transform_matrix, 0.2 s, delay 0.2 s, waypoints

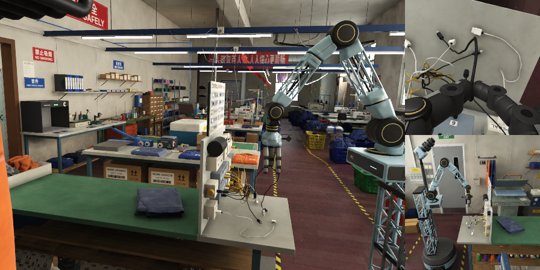R 590 -60 333, 0 -10 -100, 1 100 -10, 0, tips 0 -10 176, 30 95 176, 0 8 179, -30 95 176. Base. Camera 876 1412 702, 4 -99 -15, -100 -5 3
matrix: -1.000 0.010 0.001 0.590 0.010 0.995 -0.098 -0.060 -0.002 -0.098 -0.995 0.333; gripper: 0.000; thumb: 0.000 -0.010 0.176; index: 0.030 0.095 0.176; middle: 0.000 0.008 0.179; ring: -0.030 0.095 0.176
base: 0.000 0.000 0.000

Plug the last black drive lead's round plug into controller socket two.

matrix: -1.000 0.011 0.003 0.587 0.010 0.994 -0.108 -0.057 -0.004 -0.108 -0.994 0.338; thumb: 0.000 0.005 0.169; middle: 0.000 -0.016 0.167
